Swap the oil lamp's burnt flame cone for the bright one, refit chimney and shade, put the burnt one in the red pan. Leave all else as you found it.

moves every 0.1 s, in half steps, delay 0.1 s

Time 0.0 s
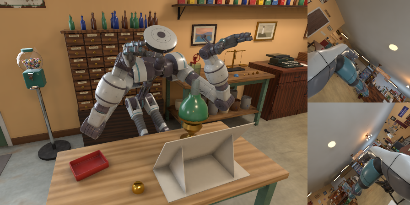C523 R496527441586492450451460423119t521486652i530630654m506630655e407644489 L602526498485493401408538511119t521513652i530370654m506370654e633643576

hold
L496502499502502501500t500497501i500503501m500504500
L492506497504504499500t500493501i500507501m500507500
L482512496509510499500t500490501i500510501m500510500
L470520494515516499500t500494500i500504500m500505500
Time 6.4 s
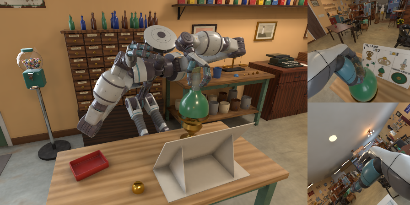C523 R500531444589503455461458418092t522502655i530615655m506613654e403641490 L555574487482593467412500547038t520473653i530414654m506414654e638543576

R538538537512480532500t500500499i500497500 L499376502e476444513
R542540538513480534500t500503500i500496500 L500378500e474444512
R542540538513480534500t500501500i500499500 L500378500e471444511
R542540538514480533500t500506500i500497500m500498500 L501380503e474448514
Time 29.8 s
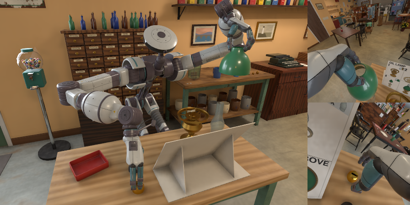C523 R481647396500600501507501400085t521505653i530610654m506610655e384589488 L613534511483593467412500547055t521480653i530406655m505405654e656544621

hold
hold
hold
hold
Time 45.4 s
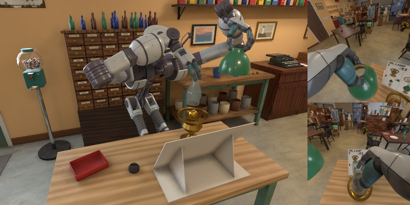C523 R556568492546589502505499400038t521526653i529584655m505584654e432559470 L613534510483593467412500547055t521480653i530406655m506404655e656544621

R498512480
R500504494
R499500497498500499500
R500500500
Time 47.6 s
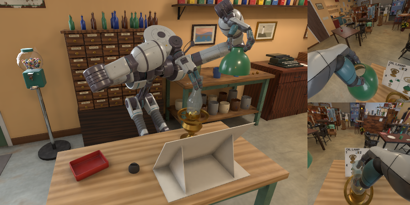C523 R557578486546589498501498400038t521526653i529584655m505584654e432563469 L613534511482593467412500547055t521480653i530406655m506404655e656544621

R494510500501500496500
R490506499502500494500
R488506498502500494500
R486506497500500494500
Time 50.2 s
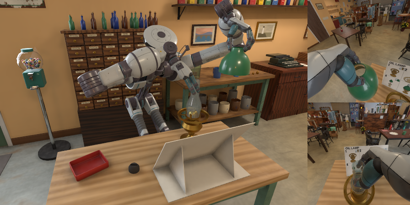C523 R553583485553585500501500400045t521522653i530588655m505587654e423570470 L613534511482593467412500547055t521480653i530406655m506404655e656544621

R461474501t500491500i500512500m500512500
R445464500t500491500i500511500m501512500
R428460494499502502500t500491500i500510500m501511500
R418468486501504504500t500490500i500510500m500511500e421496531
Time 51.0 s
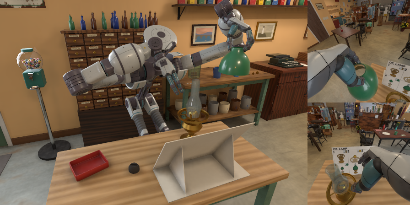C523 R527581477546589498493502400086t521504653i530610655m506610655e399572480 L612534510482593467412500547055t521480653i530406655m506404655e656543621

R440574443505518517500 L452492481
R440574443505516517500 L429486473
R438572442503516516500 L407482463501500498500e462456433
R440572443503518516500e465522521 L394482458e454452426
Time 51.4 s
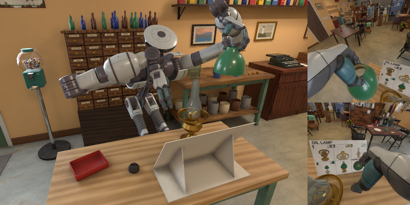C523 R517595466537593497483504402085t521505653i530610655m506610655e393577483 L602532506482593467412500547055t521480653i530406655m506404655e654540615

R442574443503518516500e470518519 L388482458t504475495m500509497e447450422
R442572441503518516500 L388482458e443452422
R442574443503516516500 L389482459e438452425
R440574443505516515500 L389484459501500498500e433454425
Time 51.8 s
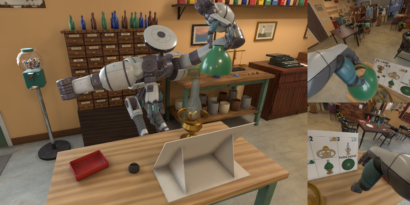C523 R504610454527596496470504405085t521505653i530610655m506610655e386582486 L580529497483593467412501547055t522481653i529406655m505405654e643530599

R440572443504518514500 L389486459e429458426
R440574443503518516500 L393496460e433466432
R442574443503518516500 L421538470e461494448
R442572441503516516500 L455578484e494520468
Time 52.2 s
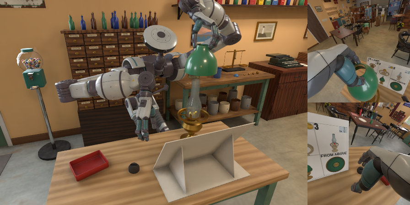C523 R490627441515599497457504410085t521505653i530610655m506610655e382587490 L556530488484593468412501547055t523481653i529406655m505405654e627521581

R444574442503516516500 L487606495t501474495m501508498e521544482
R446570443503516516500 L502608501e527548488
R450564450504516514500 L504600501e526544492
R457552459502512511500 L499588502
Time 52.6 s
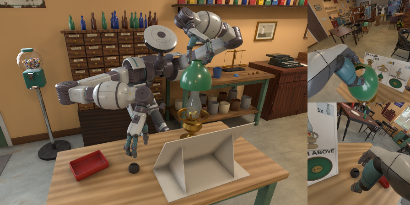C523 R479640431505600499449502414085t521505653i530610655m506610655e381589490 L555549488484593467412501547055t522481653i529406655m505405654e631528579

R470536470499508508500 L497562501
R481522481498506506500 L499538502
R492510493 L501514503
hold
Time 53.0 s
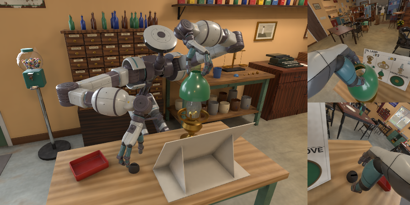C523 R473647425500600500444500417085t521505653i530610655m506610655e382591490 L554561488484593467412501547055t521481653i529406655m505405654e634535577

R499500502500500500500
hold
hold
L500508500501500498500
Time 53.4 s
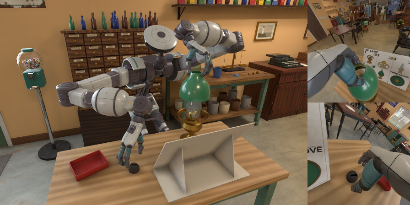C523 R473647425500600500444500417085t521505653i530610655m506610655e382591490 L554561488484593468412501547055t521481653i529406655m505405654e634535577

L499520502
L499540502501500498500
L499556502e508518496
L500566500
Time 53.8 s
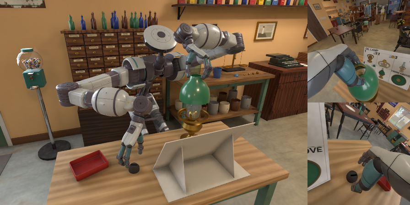C523 R473647425500600500444500417085t521505653i530610655m506610655e382591490 L554567488485594468412502547055t521481653i529406655m505405654e635537576

L502566501
L502564501
L499562502
L499550502e503520492
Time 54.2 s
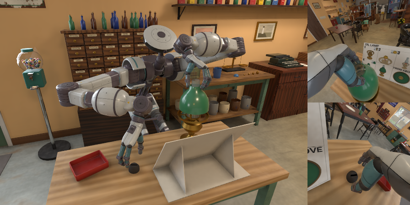C523 R473647425500600500444500417085t521505653i530610655m506610655e382591490 L554583488485593468412502547055t521481653i529406655m505405654e637545574

L499534502e501512496
L500520500e503508499
L499518502e503512497
L500514500e503506499
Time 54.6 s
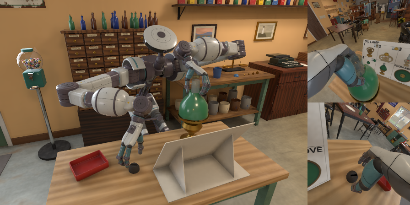C523 R473647425500600500444500417085t521505653i530610655m506610655e382591490 L554589488485593468412502547055t521481653i529406655m505405654e638547573

L500512500
hold
L499502502
Lt501475495m501507499
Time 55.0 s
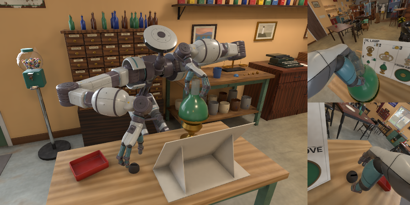C523 R473647425500600500444500417085t521505653i530610655m506610655e382591490 L554591488485593468412502547055t521480653i529406655m505405654e638548573

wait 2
R501506498t500503500i500498500m500497500 L500502500t500487498i500509498m500504499
R501514498t500504500i500497500m500495500 Lt501500500i500501500m500501500
R501530496t500504500i500497500m500495500 Lt500501500i500499500m500499500
R501544496t500504500i500496500m500495500
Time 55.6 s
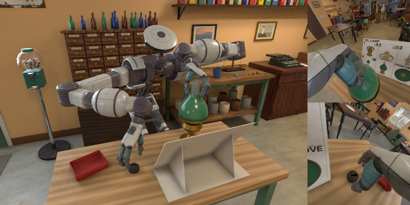C523 R473649425500600500444499417079t521508653i530608655m506607655e382592490 L554591488485594468412502547057t522482653i530405655m505405654e638548573

R501552496t500504500m500495500 Lt499500500i500499500m500499500
R501548498t500504500i500496500m500495500 L500500500t500501500m500499500
R501536498t500504500i500496500m500495500 L504494508t500504500i500495500m500495500
R500524500t500504500i500496500m500495500 L509486518t500508500i500490500m500490500
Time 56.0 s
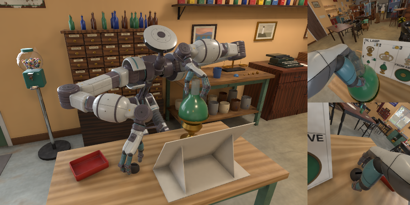C523 R474658424500600500444500417069t521513653i530604655m506601655e382594489 L554591488485594468412502547060t522483653i530403655m505403654e638548573

Rt500504500i500496500m500495500 L518474534t500509500i500489500m500489500
Rt500504500i500495500m500495500 L526464547t500509500i500490500m501490500
Rt500504500i500495500m500495500 L535456557t500509500i500491500m501490500e530482559
Rt500504500i500495500m500495500 L544454560t500508500i500492500m500492500e534482571
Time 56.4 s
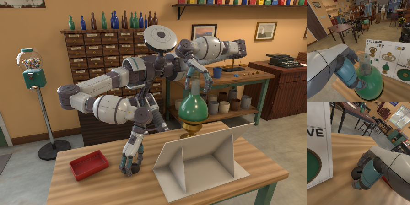C523 R474661424500600500444500417058t521517653i530598655m506594655e383595489 L558585495485593467412502547084t521494653i530390655m506390654e641547579

R500500500t500504500i500494500m500495500 L563458561m500495500e547496589
Rt500504500i500494500m500495500 L581466558501500503500e554516600
Rt500504500i500494500m500495500 L596472553e558526612
Rt500499500i500494500m500500499 L600480546501500503500e553530614
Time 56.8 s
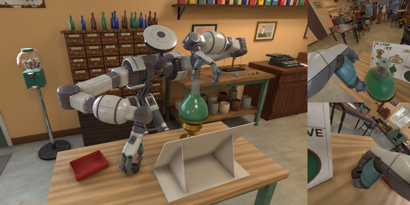C523 R473661424500600500444500417049t521521654i530591655m506589655e382595489 L572577507484593467412502547097t521501653i530384655m506384654e650546596

Ri500497500m500501500e501494498 L592482539499500502500
Rt500507499i500497499m500497499 L577486534499500502500
Rt501514498i500494498m500495499 L553490523
Rt501518498i500492498m500494499 L533494514
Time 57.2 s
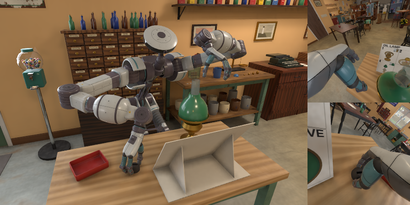C523 R474660424500600499444499417047t521521653i530588655m506588654e383594489 L589574515483593467412500547097t521501653i530384655m506383654e659553617

Rt501516498 L515498505
Ri500491498m500494498
hold
hold
R500490500
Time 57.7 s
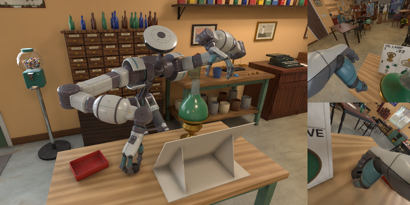C523 R474661424500600500444500417045t522522653i530588654m506588654e383594489 L592573516483593467412501547097t521501653i530384655m506383654e660554621

R500476500
R500454500
R493440502
R463440504500506500500
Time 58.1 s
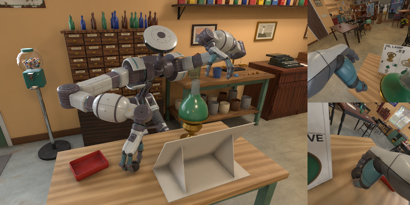C523 R474656424500600500444499417045t522522653i530588654m506588654e382594489 L592573516483593467412501547097t521501653i530384655m506383654e660554621

R426454506500512500500
R397476508500516500500
R387492509500518500500
R384498510502518501500
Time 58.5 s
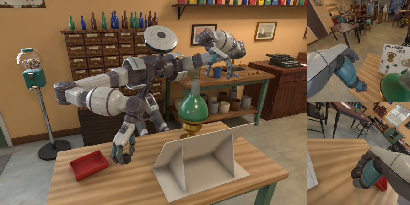C523 R461647425500600499438499421045t522522653i530588654m506588654e374591497 L592573516483593467412500547097t521501653i530384655m506383654e660554621

R385498508502518501500
R384498510500518500500
R386500510500518500500
R397500510499516502500
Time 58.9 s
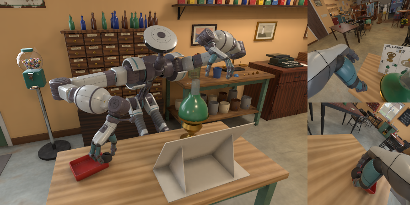C523 R438646427500600500429500430045t522522653i530588654m506588654e361590511 L592573516483593467412501547097t521501653i530384655m506383654e660554621

R413500507499512502500
R439500504499508502500
R463500504500506500500
R485500501
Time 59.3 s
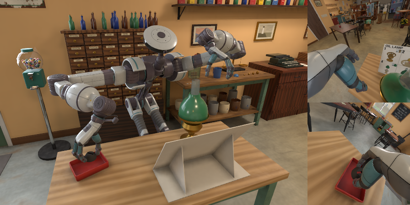C523 R419646429500600499423499437045t522522653i530588654m506588654e354588522 L592573516483593467412501547097t521501653i530384655m506383654e660554621

hold
hold
hold
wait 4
R499508502
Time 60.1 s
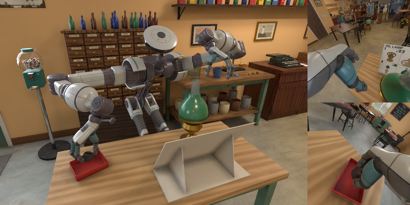C523 R417646429500600499422499438045t522522653i530588654m506588654e353587523 L592573516483593467412501547097t521501653i530384655m506383654e660554621

R501516504
R501532504
R501544503
R499546502 L500500500
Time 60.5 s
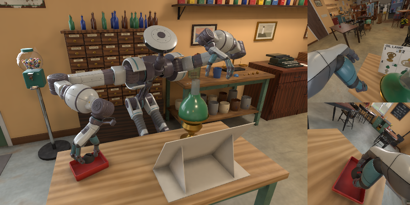C523 R418651429500600499422500438045t522522653i530588654m506588654e353587523 L592573517483593467412501547097t521501653i530384655m506383654e660554621

R500534500
R500524500
R500520500
R500516500
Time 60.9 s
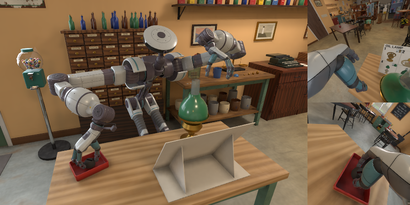C523 R418658429500600499422499438045t522522653i530588654m506588654e353588523 L592573516483593467412501547097t521501653i530384655m506383654e660554621

R500510500
R500506500
hold
hold
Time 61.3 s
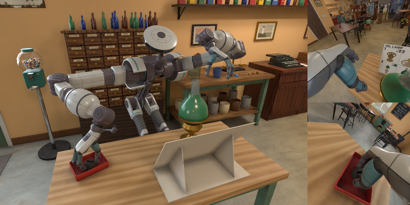C523 R418660429500600499422499438045t522522653i530588654m506588654e353588522 L592573516483593467412501547097t521501653i530384655m506383654e660554621

hold
Rt500508499i500496499m500497499
R500502500t501500500i500499500m500499500
Rt500499500i500501500m500501500
R500498500
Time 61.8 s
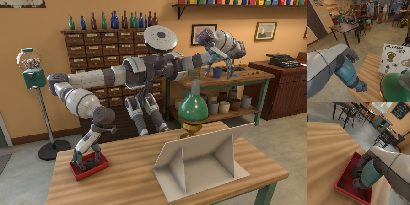C523 R418660429500600499422499438047t522521653i530588654m506588654e353588522 L592573516483593467412501547097t521501653i530384655m506383654e660554621

R500488500t499500500i500501500m500501500
R500474500t500499500i500501500m500501500
R500454500t500495500i500505500m500506500
R502436501t500492500i500510500m500510500
